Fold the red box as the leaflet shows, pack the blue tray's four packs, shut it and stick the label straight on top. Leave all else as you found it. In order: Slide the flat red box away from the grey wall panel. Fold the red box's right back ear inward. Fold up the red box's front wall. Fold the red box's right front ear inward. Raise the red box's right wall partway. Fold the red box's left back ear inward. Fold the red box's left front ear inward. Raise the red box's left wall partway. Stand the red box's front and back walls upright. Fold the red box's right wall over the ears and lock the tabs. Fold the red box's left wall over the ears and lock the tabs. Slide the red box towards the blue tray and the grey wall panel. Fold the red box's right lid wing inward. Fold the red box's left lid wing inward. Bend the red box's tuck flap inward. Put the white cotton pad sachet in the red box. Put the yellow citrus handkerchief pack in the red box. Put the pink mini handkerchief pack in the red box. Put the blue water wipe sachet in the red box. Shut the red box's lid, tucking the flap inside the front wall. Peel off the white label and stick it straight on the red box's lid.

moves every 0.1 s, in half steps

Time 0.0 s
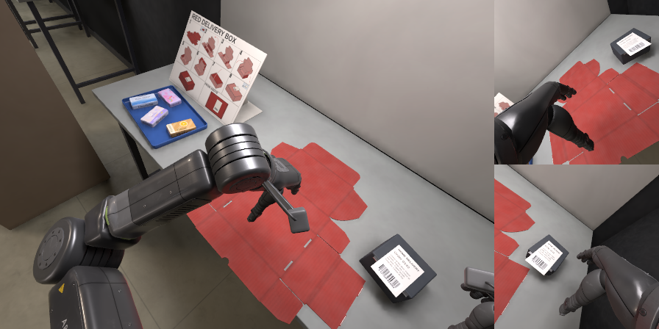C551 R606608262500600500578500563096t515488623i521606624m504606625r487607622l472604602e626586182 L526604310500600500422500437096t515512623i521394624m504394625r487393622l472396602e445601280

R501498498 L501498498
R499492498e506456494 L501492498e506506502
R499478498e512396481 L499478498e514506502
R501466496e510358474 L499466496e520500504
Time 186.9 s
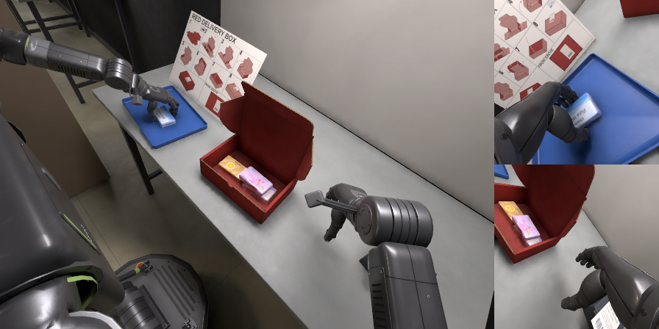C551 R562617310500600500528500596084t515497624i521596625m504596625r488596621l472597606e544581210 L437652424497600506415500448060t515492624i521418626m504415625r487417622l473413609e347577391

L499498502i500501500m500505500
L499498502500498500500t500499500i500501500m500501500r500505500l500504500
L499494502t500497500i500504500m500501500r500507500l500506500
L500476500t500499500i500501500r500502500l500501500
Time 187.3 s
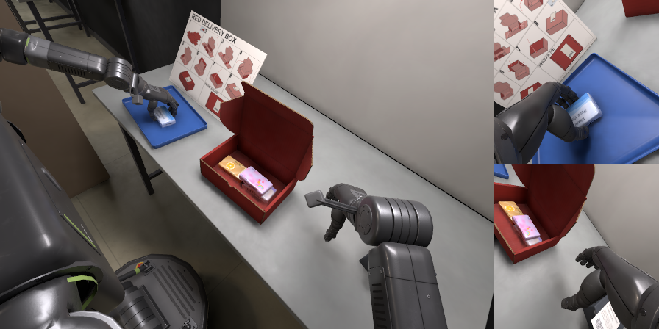C551 R562617310500600500528500596084t515497624i521596625m504596625r488596621l472597606e544581210 L437652425497600506415500447054t515488624i521420626m504419625r487421622l473420609e347577391

L501454496t500496500i500501500m500502500r500504500l500503500
L515432486t500499500i500499500m500501500r500496500l500496500
L527426475
L534434471
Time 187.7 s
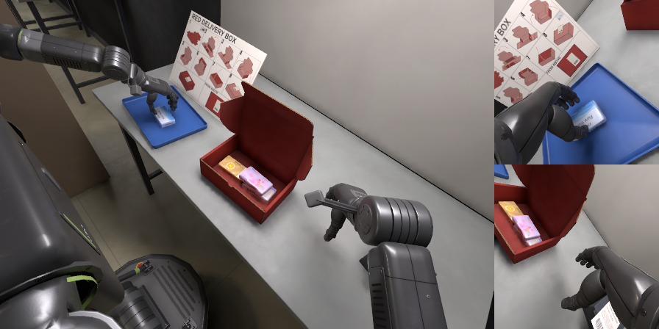C551 R562617310500600500528500596084t515497624i521596625m504596625r488596621l472597606e544581210 L440641422497600506415501447051t515486624i521421626m504420625r487421622l473418609e346575390

L531450474e515484513
L519472485e514486508
L508488494e507492504
Le502500501
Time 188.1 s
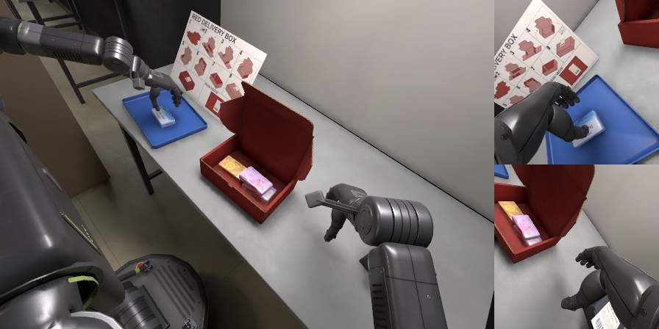C551 R562617310500600500528500596084t515497624i521596625m504596625r488596621l472597606e544581210 L444635419497600506415500447051t515487624i521420626m504420625r487419622l473417609e348573392

L498500499
hold
L498502501t500505500i500494500m500495500r500495500l500495500
L495508503t500509500i500490500m500491500r500491500l500494500
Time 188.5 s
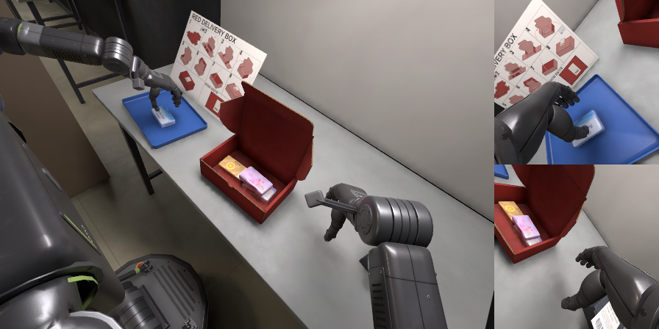C551 R562617310500600500528500596084t515497624i521596625m504596625r488596621l472597606e544581210 L444635419497600506415500447057t515489624i521417626m504417625r487417622l473414609e348573392

L489516507500498500500
L482524511m500495500
L478532516500498500500l500497499
L476536518500498500500
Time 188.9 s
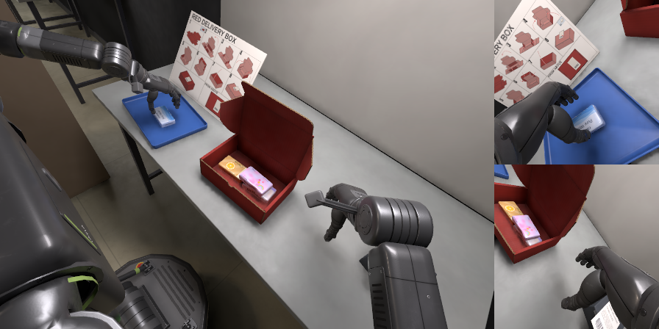C551 R562617310500600500528500596084t515497624i521596625m504596625r488596621l472597606e544581210 L440641422497600506416500446070t515495624i521411626m504411625r487410622l473410609e346574391

L478534516500496500500
L481530513
L488528507
L493530504
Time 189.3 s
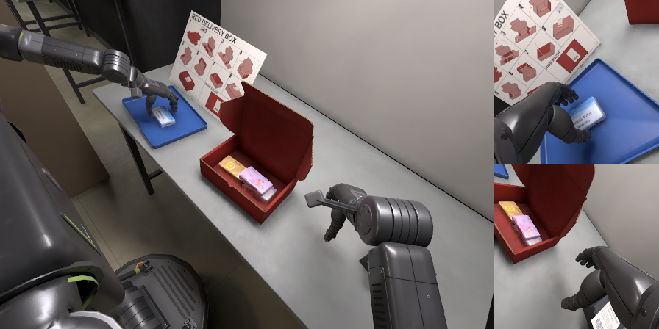C551 R562617310500600500528500596084t515497624i521596625m504596625r488596621l472597606e544581210 L437647424496600506417500445070t515496624i521411626m504411625r487410622l473408608e345575390

L498532501
L500532500
L500524500
hold
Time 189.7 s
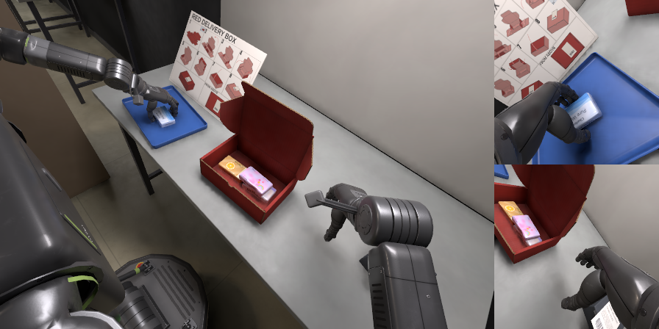C551 R562617310500600500528500596084t515497624i521596625m504596625r488596621l472597606e544581210 L437653424496600506417500445070t515496624i521411626m504411625r487410622l473408608e347576391

hold
L501498498
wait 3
Lt500495500i500504500m500505500r500505500l500507501
Li500509500r500510500
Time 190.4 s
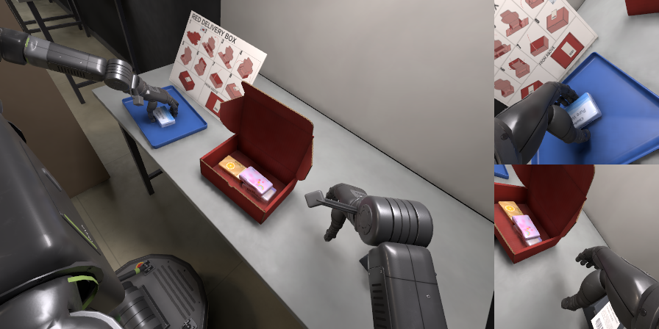C551 R562617310500600500528500596084t515497624i521596625m504596625r488596621l472597606e544581210 L437653424496600506417500445065t515493624i521413626m504413625r487413622l473413609e347576391

Lt500495500i500509500m500505500r500505500l499506501
Lt500496500i500503500m500505500r500505500l499504500
Lt500496500i500502500m500505500
Lt500496500
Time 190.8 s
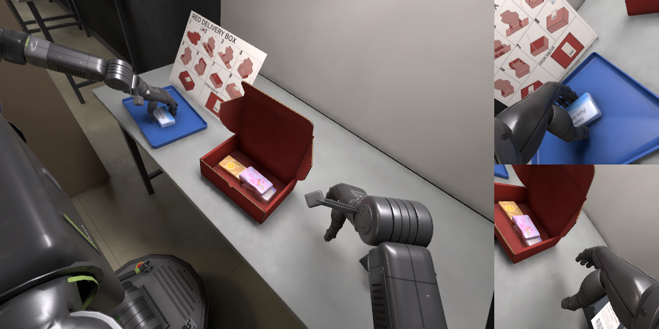C551 R562617310500600500528500596084t515497624i521596625m504596625r488596621l472597606e544581210 L437653424496600506417500445054t515488624i521419626m504419626r487419622l472418609e347576391

Lt500497500i500503500m500501500r500505499l500504500
Lt500499500i500501500m500501500r500500499l501500500
Lt500497500i500502500m500502500r500504500l500504500
Lt500496500r500504500l500504500
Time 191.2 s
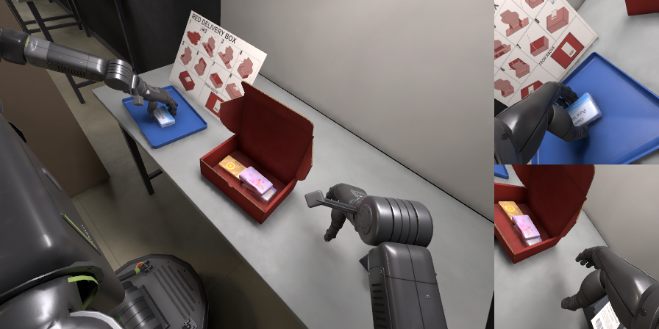C551 R562617310500600500528500596084t515497624i521596625m504596625r488596621l472597606e544581210 L437653424496600506417500445050t516486624i521421626m504421626r487422622l473421609e347576391

Li500502500r500505500
Li500503500m500502500r500504500l500503500
Lr500503500l500502500
Lm500502500r500503500l500502500
Lm500502500r500503500l500502500
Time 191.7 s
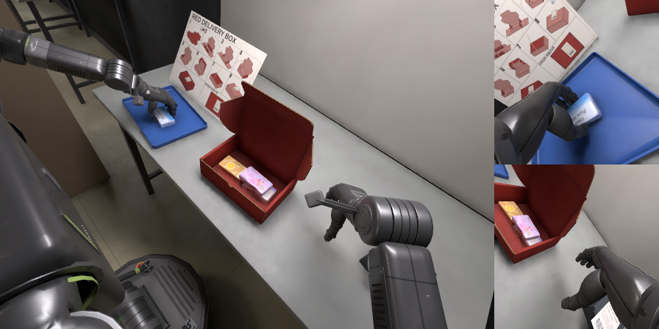C551 R562617310500600500528500596084t515497624i521596625m504596625r488596621l472597606e544581210 L437653424496600506417500445047t516485625i521423626m504423626r487427622l473425609e347576391

Ll500502500
hold
Lr500502500l500501500
hold
L500494500
L500476500i500502500m500501500
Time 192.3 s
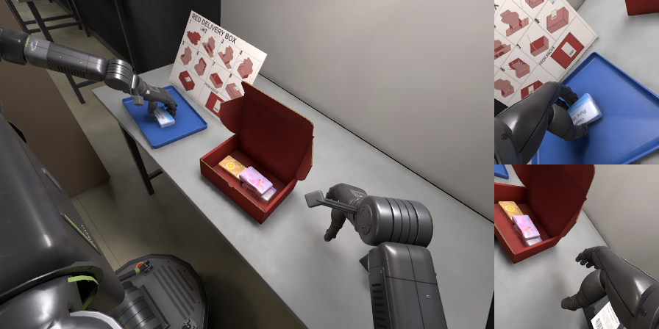C551 R562617310500600500528500596084t515497624i521596625m504596625r488596621l472597606e544581210 L437653424496600506417500445046t516485625i521423626m504424626r487429622l473427609e347576391

L503454497l500501500
L514432488
L526424477t499497500r500502500
L534430471m500501500
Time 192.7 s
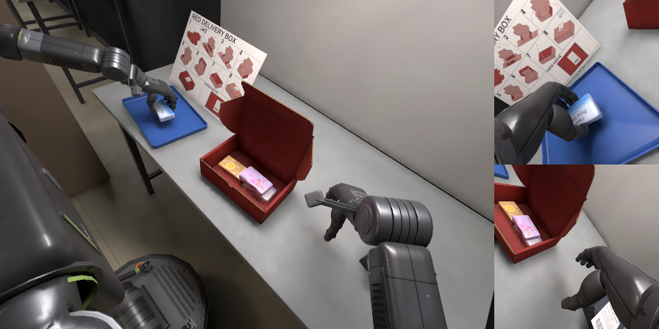C551 R562617310500600500528500596084t515497624i521596625m504596625r488596621l472597606e544581210 L439642422497600506417500445045t516485625i521424626m504425626r487429622l473428609e346575390

L532448472
L520470483l500501500
Li500502500m500501500
Li500502499
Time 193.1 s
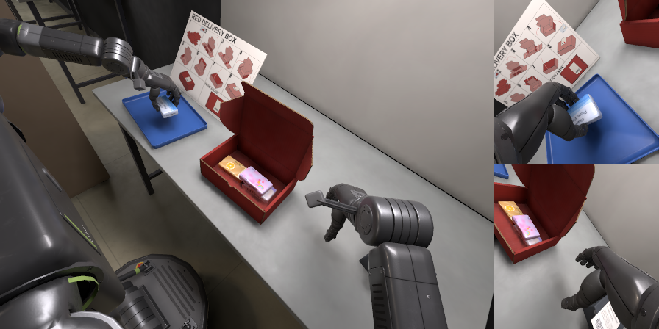C551 R562617310500600500528500596084t515497624i521596625m504596625r488596621l472597606e544581210 L444635418496600506417500445044t515484625i521424626m504425626r487430622l473429609e348574392

Lr500502499
Lt500497500m500501500l500501500
hold
hold
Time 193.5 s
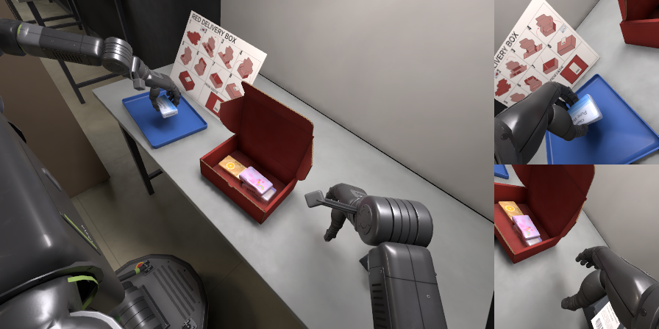C551 R562617310500600500528500596084t515497624i521596625m504596625r488596621l472597606e544581210 L444635418496600506417500445043t516484625i521425625m504426626r487431622l473430609e348574392

L510496482500498500500
L522492463500494500500
L540486437500492500500
L553482422502488501500e558492530
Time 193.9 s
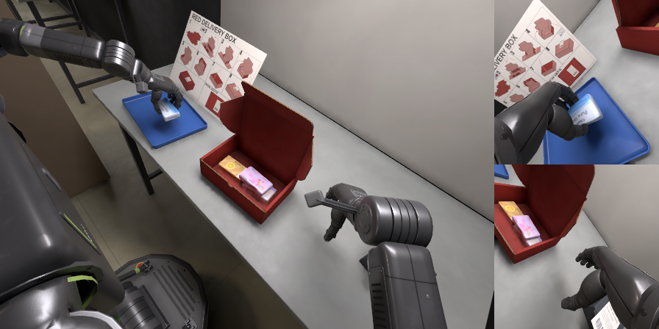C551 R562617310500600500528500596084t515497624i521596625m504596625r488596621l472597606e544581210 L447634412496600505418500442043t516484625i521425625m504426626r487431622l473430609e351574393

L561482410502488501500e572488537
L563480404500488500500e589486538
L562482406498488501500e600488537
L566482407500486500500
